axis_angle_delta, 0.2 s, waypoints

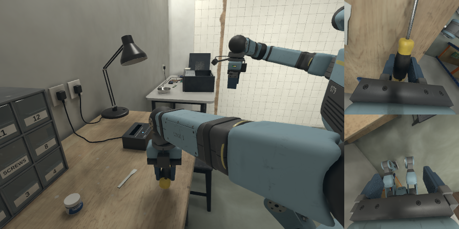R 499 -114 230, 0 0 -100, 0 -100 0, 94. L 617 392 60, -1 0 -100, -94 -35 1, 33. Camera 420 777 433, 38 -84 -39, -92 -40 -2

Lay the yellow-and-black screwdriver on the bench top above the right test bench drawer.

right position: 0.0 0.0 0.0
left position: 0.0 0.1 0.0; rotation: -0.93 -0.36 0.11 0.2; gripper: 0.0
